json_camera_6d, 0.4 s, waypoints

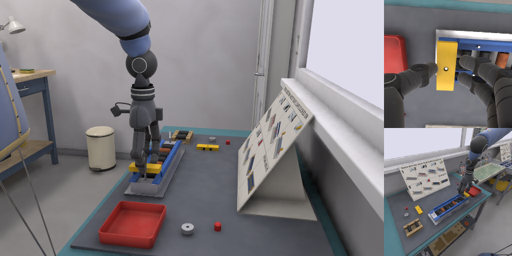R -126 93 826, -1 95 31, 15 -30 94, 32, tips 0 -27 176, 15 27 178, -15 27 178. Base. Camera 442, 1 -95 -30
{"arm": {"position": [-0.126, 0.093, 0.826], "rotation": [-0.988, -0.058, 0.144, 0.155, -0.303, 0.940], "gripper": 0.032, "thumb": [0.000, -0.027, 0.176], "index": [0.015, 0.027, 0.178], "middle": [-0.015, 0.027, 0.178]}, "base": [0.000, 0.000, 0.000]}

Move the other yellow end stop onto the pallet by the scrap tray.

{"arm": {"position": [-0.082, 0.075, 0.789], "rotation": [-0.988, -0.060, 0.143, 0.154, -0.301, 0.941], "gripper": 0.017, "thumb": [0.000, -0.016, 0.173], "index": [0.015, 0.017, 0.175], "middle": [-0.015, 0.018, 0.175]}, "base": [0.000, 0.000, 0.000]}
